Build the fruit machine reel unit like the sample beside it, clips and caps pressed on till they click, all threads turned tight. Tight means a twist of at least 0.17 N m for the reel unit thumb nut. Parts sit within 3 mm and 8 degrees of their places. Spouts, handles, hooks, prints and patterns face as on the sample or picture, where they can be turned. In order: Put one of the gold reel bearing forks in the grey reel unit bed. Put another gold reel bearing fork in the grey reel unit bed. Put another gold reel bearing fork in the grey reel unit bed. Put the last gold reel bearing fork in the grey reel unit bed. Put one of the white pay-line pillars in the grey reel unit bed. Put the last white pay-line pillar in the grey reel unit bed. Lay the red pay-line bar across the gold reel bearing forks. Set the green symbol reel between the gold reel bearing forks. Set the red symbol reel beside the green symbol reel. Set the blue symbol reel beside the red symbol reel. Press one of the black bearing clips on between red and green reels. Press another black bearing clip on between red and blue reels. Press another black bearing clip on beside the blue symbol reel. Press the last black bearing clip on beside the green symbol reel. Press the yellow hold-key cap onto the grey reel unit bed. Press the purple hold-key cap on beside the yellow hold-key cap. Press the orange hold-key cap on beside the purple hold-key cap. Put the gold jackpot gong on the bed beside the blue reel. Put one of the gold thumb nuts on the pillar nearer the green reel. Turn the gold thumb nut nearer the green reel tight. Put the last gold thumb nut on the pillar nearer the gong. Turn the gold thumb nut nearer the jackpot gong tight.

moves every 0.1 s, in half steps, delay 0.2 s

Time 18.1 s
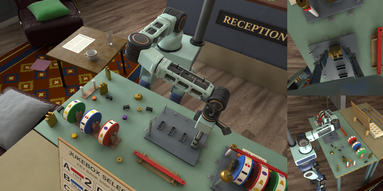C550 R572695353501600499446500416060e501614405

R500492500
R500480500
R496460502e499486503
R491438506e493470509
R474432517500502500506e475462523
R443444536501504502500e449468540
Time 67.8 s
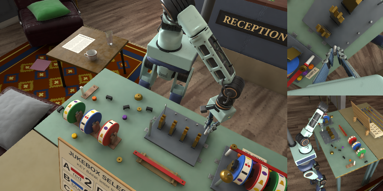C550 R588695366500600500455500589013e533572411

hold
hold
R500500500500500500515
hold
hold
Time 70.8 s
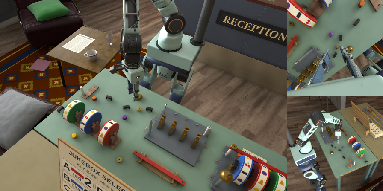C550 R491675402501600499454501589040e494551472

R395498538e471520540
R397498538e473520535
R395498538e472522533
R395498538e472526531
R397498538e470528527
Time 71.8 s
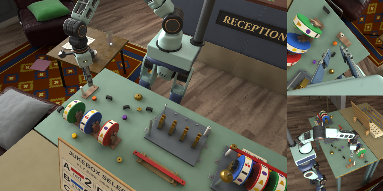C550 R434675423501600500454501589040e477567489

R470544510
R490532502
R500516500
R502506499
hold
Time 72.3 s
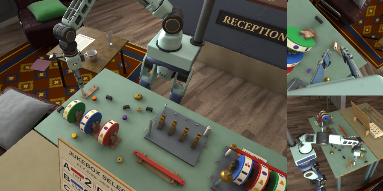C550 R426684427501600500454500589040e472573489

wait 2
R500508500
R498518501
R496534502
R496544500
R497542499e484524498
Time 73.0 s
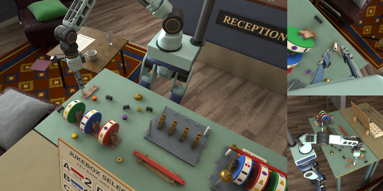C550 R426687427500600500454500589040e470575488

R500534500
R500526500
R500518500
hold
hold
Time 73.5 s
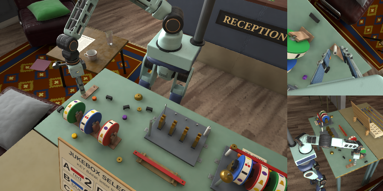C550 R425696427500600500454500589040e467580487

R500500500500498500460
hold
hold
hold
hold
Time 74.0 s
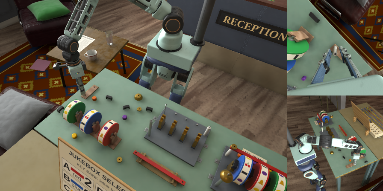C550 R425697427500600500453500588022e467580487

hold
hold
hold
R500490500
R502476499
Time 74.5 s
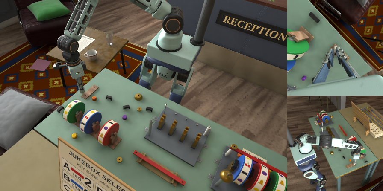C550 R425697427500600500453500588013e467580487

R506456500
R514440497
R543438489e532454509
R574446481e539448506
R592460478e542448498
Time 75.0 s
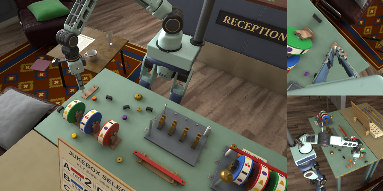C550 R428686426500600500453500588013e473572489

R600472475e542452492
R603478473499500498500e542454487
R602482474e540460486
R603482473e541462483
R603482473e543464483
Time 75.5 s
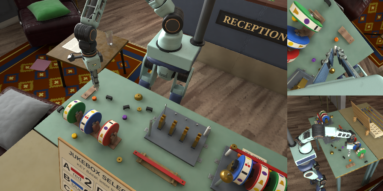C550 R453677419499600500453500588013e485558486

R600482475e543466483
R602480474e542468481
R602480474499500498500e542470481
R604482475e544472480
R602482474e541476479
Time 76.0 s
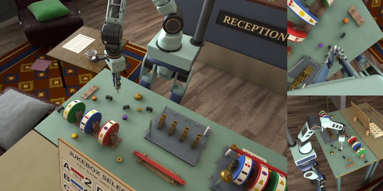C550 R481672412499600499453500588013e497549480

R600482475e541480479
R602482474e540482477
R602482474e539484478
R602482474e536486477
R602484474498500496500e533488474
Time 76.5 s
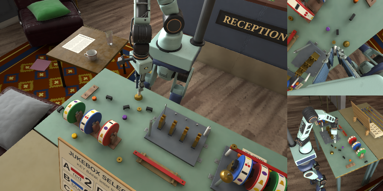C550 R509668405499600499453500588013e510543474

R602492474e525494466
R593506475e515502457
R570528480e502512452
R539542489e489516453
R514536497e486514467
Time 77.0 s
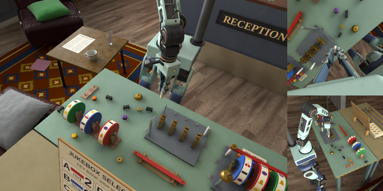C550 R536666398500600498453501588013e516542463

R502522499e491508482
R501510502e495504493
R500504500
hold
hold
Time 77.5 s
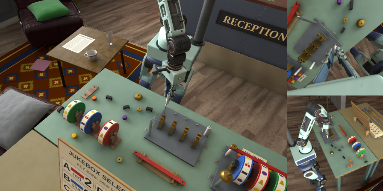C550 R539673397501600498453502588013e514544458

hold
R496502500503500501500
R491506499
R495508498
R499508498
R500506500
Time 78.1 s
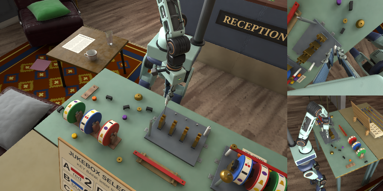C550 R538674397500600499453501588013e512545457

R500508500
R500508500
R500512500
R500514500
hold
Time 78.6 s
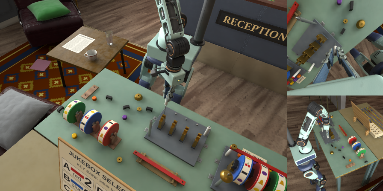C550 R538675397500600499453501588013e512545456

hold
R501506502
R501500502
R500492500
R500486500
hold
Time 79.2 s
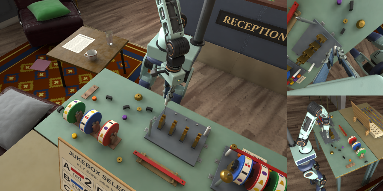C550 R538675397500600499453501588013e513545457

R500496500
hold
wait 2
R502504499
R503506501501500497500
R501508502
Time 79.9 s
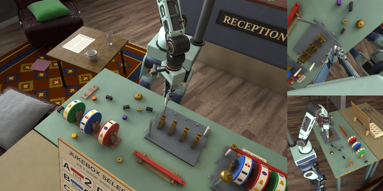C550 R538673397500600499453501588013e513544457

R500508500
R500508500
R500508500
R500508500
R500508500
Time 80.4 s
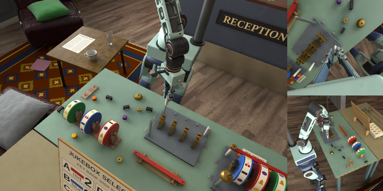C550 R538675397502600500453501588013e512545456

R500506500
hold
hold
hold
R501508497
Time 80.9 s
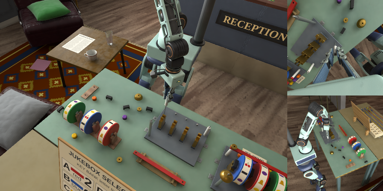C550 R538677397502600500453501588013e512546455

R503516497
R503516497
R501510497
R499506503
R497504508
R497502508
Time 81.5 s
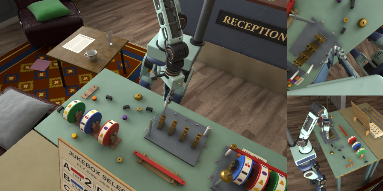C550 R538680397501600500453500588013e511547452

hold
R500504500
R501506497
hold
hold
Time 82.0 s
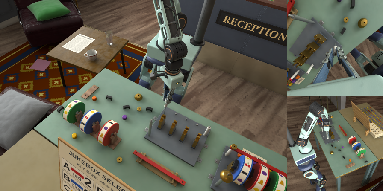C550 R538680397502600499453501588013e511547452

R502500499
Re496504500
hold
hold
R500508500
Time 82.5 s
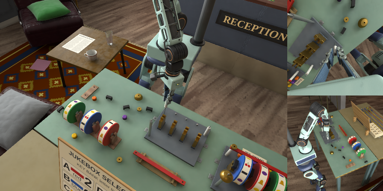C550 R538681397501600500453501588013e511548452

R500520500
R500538500
R500550500
R501552502
R501544502e494522464
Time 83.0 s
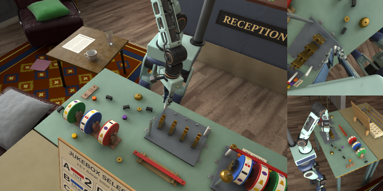C550 R538687397502600500453501588013e509551446

R501530502e496516474
R501520502e498512484
hold
R500502500
hold
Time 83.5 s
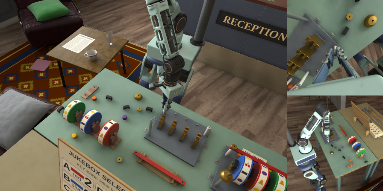C550 R538696397501600499453501588013e509555440

hold
R500500500500500500515
hold
hold
hold
hold
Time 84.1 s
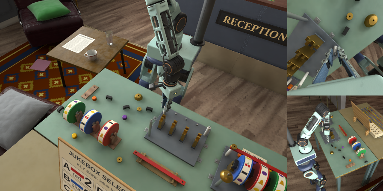C550 R538696397501600499453501588027e508555440

hold
R500492500
R500480500
R499456498
R498430494500502500500
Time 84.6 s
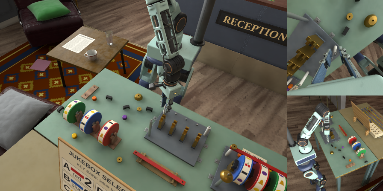C550 R538694397501600499453501588029e509554441

R495426472500512500510
R490446439501526502500e499500503
R484472414503536501500
R483492405502538499500
R484502407500538500500
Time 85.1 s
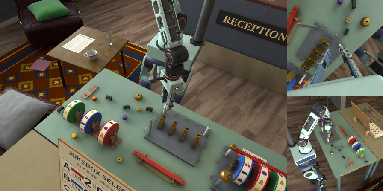C550 R536679386501600500469501595039e509551446

R484506407501540502500
R484506407501540502500e498542442
R484506407498538501500e499544444
R482506408498538501500e505544444
R483508410499540503500e512546443
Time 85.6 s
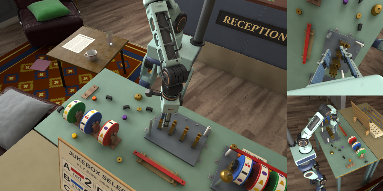C550 R532680361501600501505499600039e509562430

R485510409499538503500
R484510407498538501500
R483522410498538501500
R484542412499538503500
R487558432499528503500
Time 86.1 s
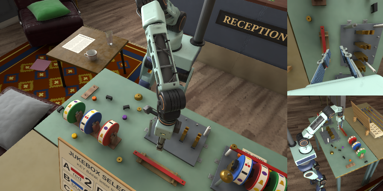C550 R527683336501600501540499591039e513577414

R495564461498516501500
R497554482e497540482
R500536494498502501500
R497518499
hold
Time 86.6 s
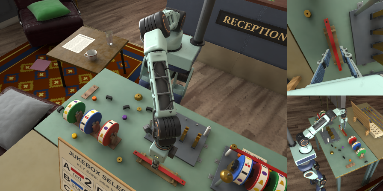C550 R525697326501600502553498584039e516592404

hold
hold
hold
hold
R501510497497500499500
R501520497
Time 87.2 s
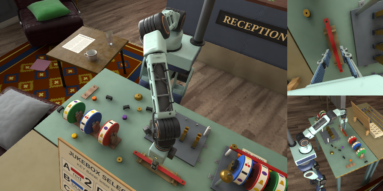C550 R525697326500600501553499584039e515592404

R499530498497502499500
R501536497
R500530500
R500520500
R500508500
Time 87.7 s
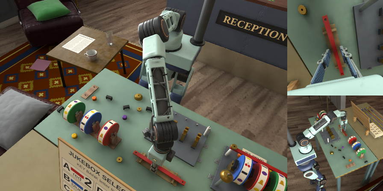C550 R525705325501600499554500584039e515596403

hold
R500500500
R500500500500500500461
hold
hold
hold
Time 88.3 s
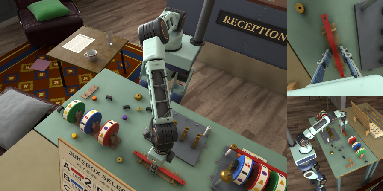C550 R525706325501600499554500584033e515596403

hold
hold
hold
hold
R500490500
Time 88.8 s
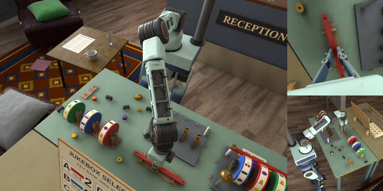C550 R525706325501600499554500584015e515596403

R500476500
R500454500
R500432500
R500412500e497458520
R501400502e498456522
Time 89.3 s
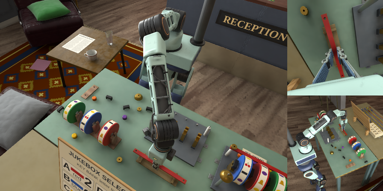C550 R525697325501600499554501584015e516591405

R504394509e503446529
R513398523e507438534
R531420546e507430543
R545442568501500502500e508424553
R553468582
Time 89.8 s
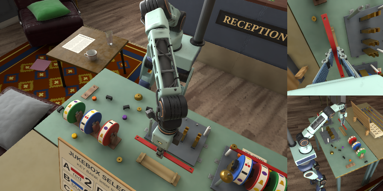C550 R529671331501600498554501584015e516574414

R557486587
R560496590
R558498589e518450549
R559500593e520454550
R559500593e527456550
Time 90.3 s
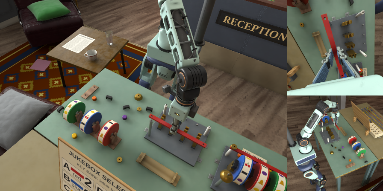C550 R544667354500600498554502584015e521557429

R559504588e531462544
R558514584e530470536
R550540575503498501500e523486514
R539562560e518502491
R522568534e508514473
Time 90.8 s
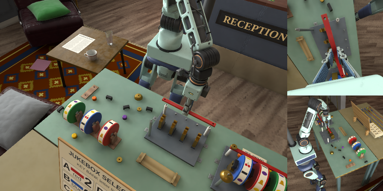C550 R559671377499600498554502584015e529547440

R511562517e511518468
R502544506e514512477
R500524500
R500508500
hold
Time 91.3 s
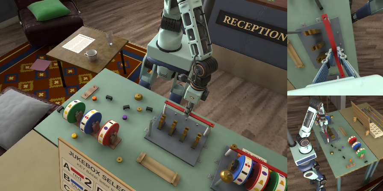C550 R563685382499600499554501584015e532551433

hold
hold
hold
R496502502497502499500
R493504503497502497500
R494506502
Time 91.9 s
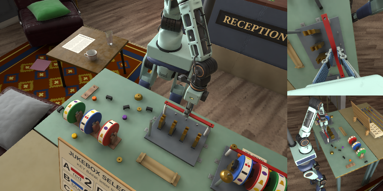C550 R562686382500600498554502584015e532551433

R498506501499500498500
R500508500
R500508500e511500495
R500508500e516500496
R500508500e513500495
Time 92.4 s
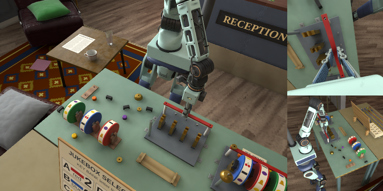C550 R562687382501600497554502584015e532551433

R500512500e508504493
R499512498
R500508500
R500504500
hold
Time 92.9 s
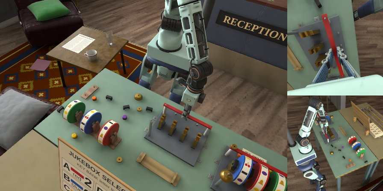C550 R562690382501600497554502584015e534552431

hold
hold
R500502500499500498515
hold
hold
hold
